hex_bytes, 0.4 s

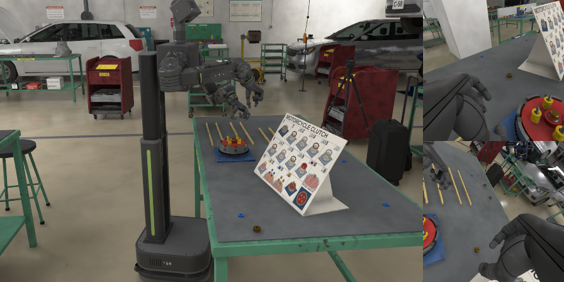R 184 366 1637, 0 100 0, 75 0 66, 15, tips 13 20 104, 13 58 105, 5 36 62, -8 34 55, -18 33 50. L 147 503 1887, -13 83 -54, -97 1 24, 26, tips 14 -13 92, 13 -68 93, 5 -37 62, -8 -33 55, -18 -33 50. Base. Camera 1504, 0 31 95, 100 0 0

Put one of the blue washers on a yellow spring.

800800800800800800D148008008008008008008008008008008008008008008005207685976B65E3A84B8B7FF7F37F48008367F28008008007FB80980F7F97FB80C800800800
